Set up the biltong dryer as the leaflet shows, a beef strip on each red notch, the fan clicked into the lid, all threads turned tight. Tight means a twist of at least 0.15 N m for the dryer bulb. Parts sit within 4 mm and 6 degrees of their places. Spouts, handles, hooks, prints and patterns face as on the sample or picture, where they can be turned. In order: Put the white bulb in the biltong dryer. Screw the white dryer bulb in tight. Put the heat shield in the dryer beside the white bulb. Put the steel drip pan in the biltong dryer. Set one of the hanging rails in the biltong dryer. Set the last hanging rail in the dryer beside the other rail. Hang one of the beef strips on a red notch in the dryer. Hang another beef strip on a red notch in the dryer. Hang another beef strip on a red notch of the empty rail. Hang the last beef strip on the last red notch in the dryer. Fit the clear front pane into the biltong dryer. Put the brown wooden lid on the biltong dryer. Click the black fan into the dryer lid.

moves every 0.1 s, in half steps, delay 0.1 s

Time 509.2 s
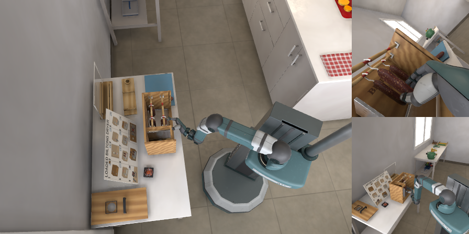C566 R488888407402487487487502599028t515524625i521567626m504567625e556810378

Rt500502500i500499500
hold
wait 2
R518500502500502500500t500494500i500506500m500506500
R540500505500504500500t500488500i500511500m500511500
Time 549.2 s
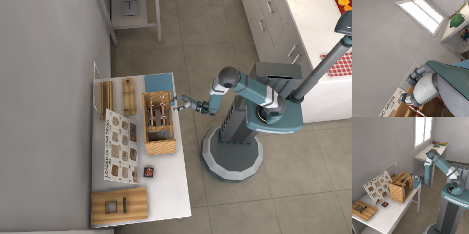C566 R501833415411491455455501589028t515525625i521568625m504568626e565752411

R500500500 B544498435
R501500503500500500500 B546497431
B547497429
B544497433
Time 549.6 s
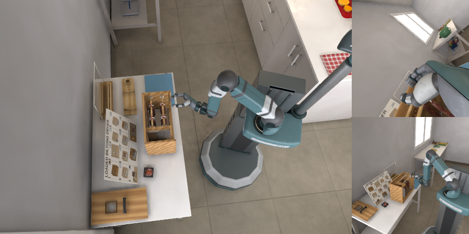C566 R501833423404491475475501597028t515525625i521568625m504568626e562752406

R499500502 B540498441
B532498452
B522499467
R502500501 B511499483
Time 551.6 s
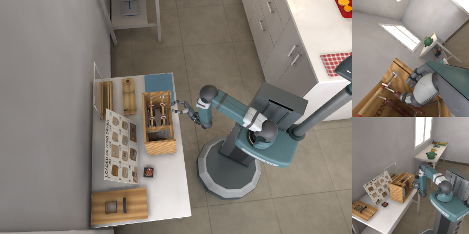C566 R501875429401490492492500600028t515525625i521568625m504568626e546798410

R501564498
R500540500
R500518500
hold
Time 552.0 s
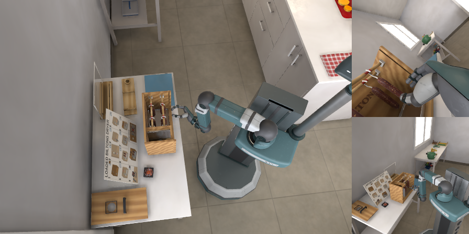C566 R501888429401490492492500600028t515525625i521568625m504568626e546808410

hold
R484500502500498500500
R470500502
R461500501499496497500
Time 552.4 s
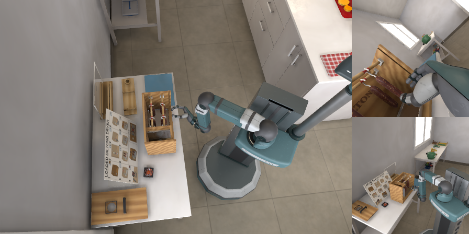C566 R499888429401490491491500600028t515525625i521568625m504568626e546808409

R461498501499496497500
R463498502501496498500
R466500501
R471500500500498500500
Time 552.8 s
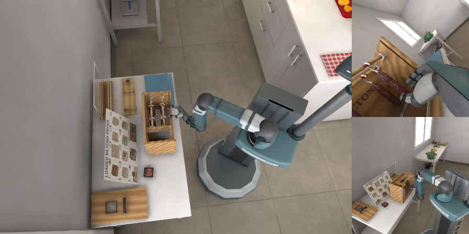C566 R492888429401491488488500599028t515525625i521568625m504568626e545807407

R476498501500498500500
R486500500
hold
R500500500
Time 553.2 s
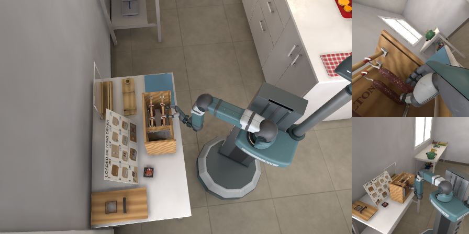C566 R487888429401492487487500599028t515525625i521568625m504568626e544807406

hold
Rt500506500i500495500m500494500
hold
Rt500506500i500495500m500494500
Rt500505500i500494500m500494500
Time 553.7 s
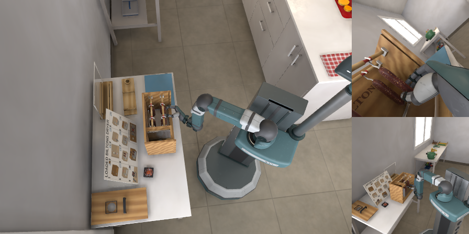C566 R487888429401492487487500599019t515530625i521564626m504563626e544807406

Rt500505500i500494500m500494500
Rt500500499i500494500m500499500
Rt500502499i500498499m500498498
Rt500508498i500497499m500497498
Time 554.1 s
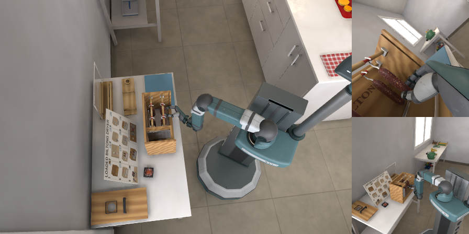C566 R487888429401492487487500599014t515531625i521559626m504560626e544807406

Rt501513497i499495498m500495498
Rt501515496i499493497
Rt501513496i499492497m500494498
hold
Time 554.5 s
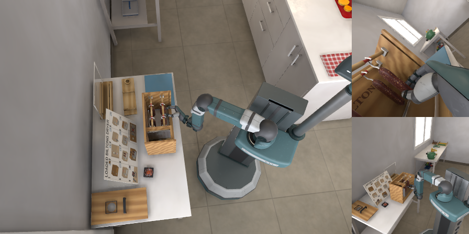C566 R487888429401492487487500599011t515533624i521559625m504560626e544807406

hold
R499494497
R501490496
R501492498500500500500
hold
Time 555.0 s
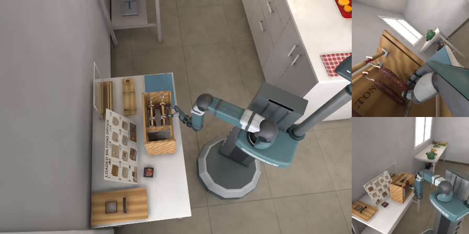C566 R487887429401492487486500599011t515533624i521559625m504559626e544806406

R500498500
hold
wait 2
R501500496
R500502493
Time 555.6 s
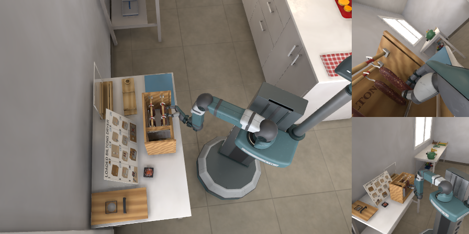C566 R487886429401492486486500599011t515533624i521559625m504559626e544805406

R501506496500500500500
R501508498
R500506500500500500500
hold
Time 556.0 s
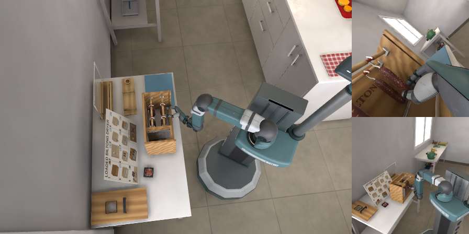C566 R487888428401492486486500599011t515533624i521559625m504559626e544807406

hold
hold
Rt500506499i500496499m500497499
Rt499500500i500499500m500499500
Rt500498500i500502500m500502500
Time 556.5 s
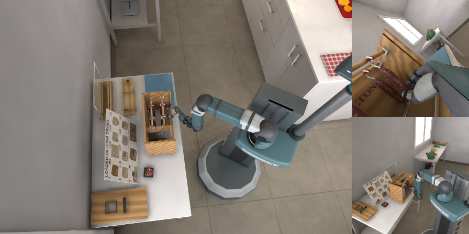C566 R487888428401492486486500599012t515533625i521559625m504559626e543807406

Rt500496500i500504500m500504500
Rt500493499i500509499m500510499
Rt500493500i500508500
Rt500496500i500505500m500505500
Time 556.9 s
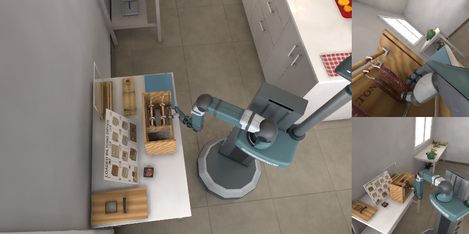C566 R487888428401492486486500599026t515526624i521567625m504568625e543807406

hold
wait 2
Rt500506500i500495500m500494500
hold
Rt500506500i500495500m500494500
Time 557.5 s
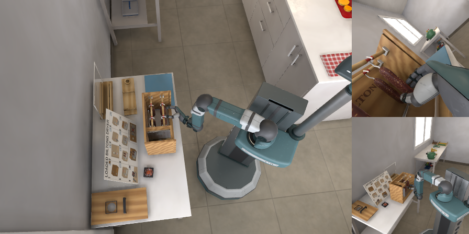C566 R487888428401492486486500599024t515527625i521566625m504566626e543807406

Rt500505500i500495500m500494500
Rt500505500i500495500m500494500
Rt500505500i500495500m500494500
Rt500500499i500495500m501499499
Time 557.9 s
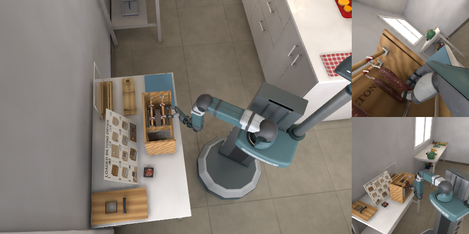C566 R487888428401492486486500599013t515532625i521560626m504560626e543807406

Rt500505498i500498499m501498498
Rt501510497i500496498m501497498
Rt501515496i500494497m500495498
hold
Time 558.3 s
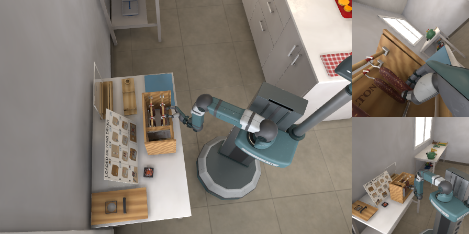C566 R487888428401492486486500599012t515533624i521559625m504559625e543807406

hold
Rt501509497i499495498m500496498
Rt500503499i500498499m500499499
Rt500499500i500501500m500501500
Rt500497500i500503500m500503500
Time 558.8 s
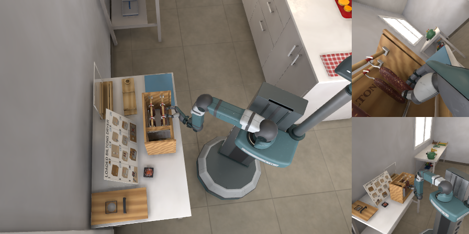C566 R487888428401492486486500599013t515532624i521560625m504560625e543807406

Rt500495500i500505500m500505500
Rt500492500i500508500m500509500
Rt500494500i500506500m500507500
Rt500497500m500504500
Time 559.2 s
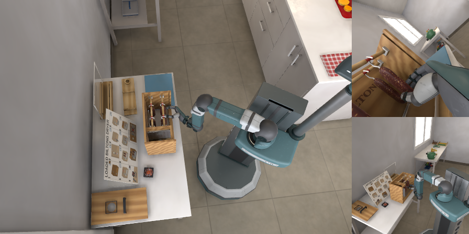C566 R487888428401492486486500599027t515526624i521567625m504568625e543807406

hold
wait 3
R516500501500502500500
R532500502500504500500
R550500504500506500500
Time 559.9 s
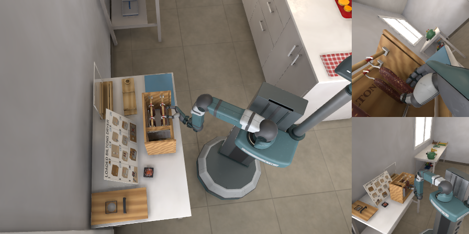C566 R489888428401492487487500599028t515525624i521568625m504569625e544807407

R560500506499508502500
R567500504499508502500
R565500502499508502500
R550500500499506502500
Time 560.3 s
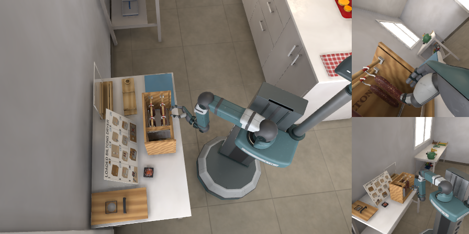C566 R500888429401492492492500600028t515525624i521568625m504569625e546807410

R532500502500504500500
R514500500500502500500
hold
R500500500
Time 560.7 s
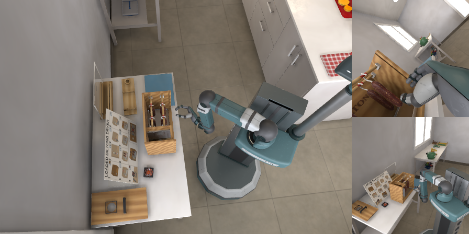C566 R508888429400491495495501600028t515525624i521568625m504569625e548808412

hold
R500498500t500502500i500501500
R496482492501498498500t500501500i500499500m500499500
R488462485502496497500
R480436475504494493500
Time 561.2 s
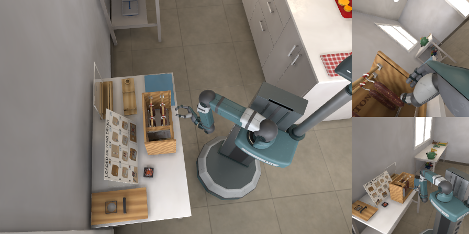C566 R507884428400493494494500600027t515526624i521568625m504568625e547804411

R474414464506490492500m500499500
R470400459507488490500
R468392455508488491500
R466388454508488491500
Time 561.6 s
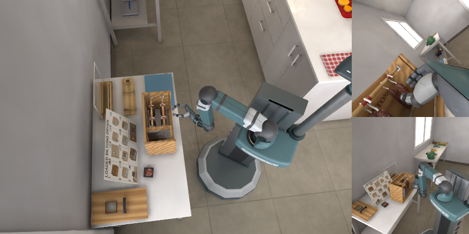C566 R502867421401499487487497599026t515526624i521567625m504567625e545787407

R464388452508488491500
R465390451509488489500
R465390451509488489500
R467388452508488491500
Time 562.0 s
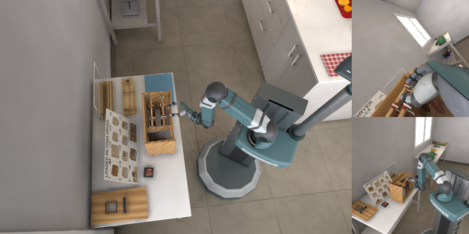C566 R494841409403509478477491597026t515526624i521567625m504567625e554753393

R466388454508488491500
R464388452510488492500
R465388451510488492500
R468390447511486491500
